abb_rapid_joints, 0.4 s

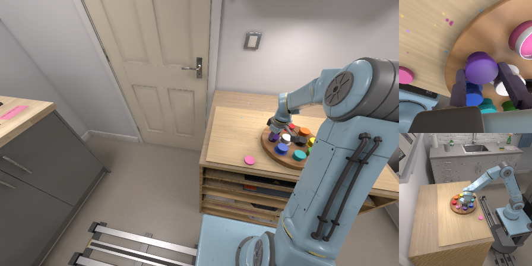R joints 11 26 5 108 -18 54 -62, 529 -58 69, 1 -1 -100, 70 -71 1, 45. Torso joints 455. Base. Camera 17 199 583, 68 12 -73, 18 -98 0
MoveAbsJ [10.8,25.8,5.2,107.9,-18.0,53.7,-62.3], vmax, fine, tool0;
g_MoveTo 45.2;
Set_torso [455.4];
Set_base [0.0,0.0,0.0];

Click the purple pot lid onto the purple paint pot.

MoveAbsJ [11.0,25.8,5.3,107.6,-17.9,54.6,-62.9], vmax, fine, tool0;
g_MoveTo 57.4;
Set_torso [454.5];
Set_base [0.0,-0.1,0.0];
